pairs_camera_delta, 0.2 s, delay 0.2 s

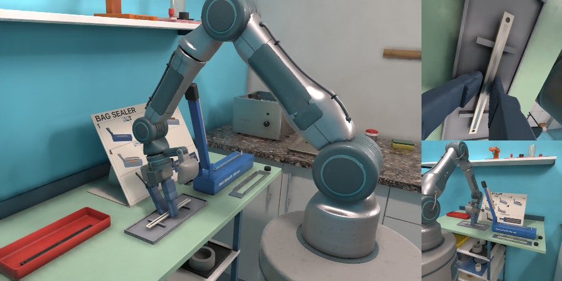R -111 206 996, 23 97 13, 83 -12 -55, 17. Base. Camera 514, 4 -95 -30

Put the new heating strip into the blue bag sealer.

position x=+0 y=+0 z=+0 rotation rx=+0.4 ry=+0.1 rz=-0.3 grip=-8 | base forward=+0 left=+0 turn_left=+0.0
